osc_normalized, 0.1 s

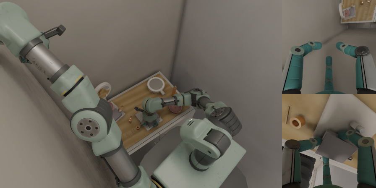R 392 -158 34, 0 0 -100, -16 -99 0, 52, tips 0 -26 142, 36 10 144, -37 10 144. L 582 156 771, 41 -21 -89, -89 -30 -34, 40, tips 0 28 147, 24 -14 146, -24 -14 147. Base. Camera 36 236 1265, 38 -35 -86, -69 -72 -2

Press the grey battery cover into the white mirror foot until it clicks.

[0.008, -0.001, 0.006, 0.000, 0.000, 0.000, 0.48, 0.000, 0.000, 0.000, 0.000, 0.000, 0.000, 0.000, 0.000, 0.000, 0.006, -0.003, -0.001, 0.000, 0.000, 0.000, 0.44, 0.000, 0.000, 0.000, 0.000, 0.000, 0.000, 0.000, 0.000, 0.000, 0.000, 0.000, 0.000]
